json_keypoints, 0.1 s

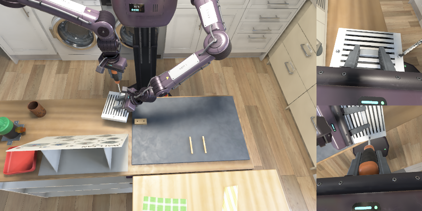R 333 -143 246, 0 0 -100, -36 -93 0, 29. L 401 -155 103, -16 -76 -63, -98 21 0, 39. Base. Camera 916 -11 1000, -48 6 -87, 6 100 4
{"right": {"points": [333.2, -143.7, 365.5, 342.2, -120.7, 245.6, 324.6, -166.2, 245.5]}, "left": {"points": [420.2, -64.7, 179.3, 371.7, -149.2, 103.3, 429.5, -161.6, 103.1]}, "base": [0.0, 0.0, 0.000]}

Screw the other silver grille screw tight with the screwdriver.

{"right": {"points": [333.9, -142.9, 366.0, 333.0, -132.5, 246.1, 334.6, -152.6, 246.0]}, "left": {"points": [419.5, -65.4, 176.3, 375.9, -150.4, 99.6, 424.4, -160.8, 99.6]}, "base": [-0.1, 0.0, 0.000]}
